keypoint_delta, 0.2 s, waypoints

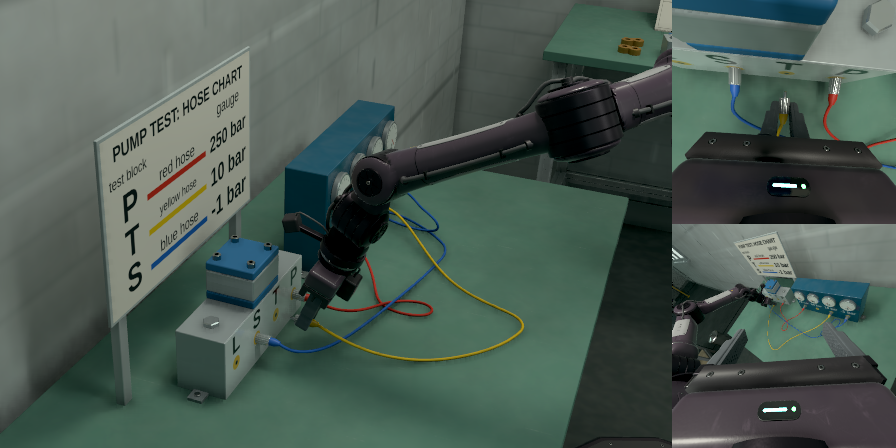R 443 373 1718, -74 50 -44, -27 38 88, 110. L -13 833 1278, -35 93 14, 35 0 94, 14. Base. Camera 887, 2 46 89, 100 -4 0

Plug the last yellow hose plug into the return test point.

R499500501500501500500501500 L487500505495501487505501513 B500500500
